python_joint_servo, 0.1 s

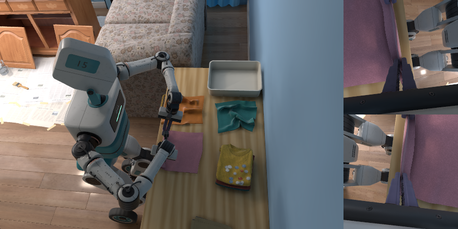R joints 90 40 -103 112 -72 69 -21, 333 -81 46, -29 27 -92, 95 -1 -30, 5. L joints 74 41 -83 112 -81 82 -18, 329 81 45, -30 -27 -92, -95 0 31, 7. Torso joints 303. Base. Camera 666 -845 1493, -17 58 -79, 98 14 -11
right.servo_j([1.579, 0.699, -1.792, 1.959, -1.257, 1.209, -0.363])
right.gripper.move(0.005)
left.servo_j([1.292, 0.707, -1.455, 1.959, -1.409, 1.430, -0.312])
left.gripper.move(0.007)
torso.move(0.303)
base.move(0.000, 0.000, 0.000)

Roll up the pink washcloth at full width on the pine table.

right.servo_j([1.529, 0.678, -1.763, 1.821, -1.112, 1.288, -0.473])
left.servo_j([1.269, 0.682, -1.435, 1.831, -1.284, 1.482, -0.392])
left.gripper.move(0.006)
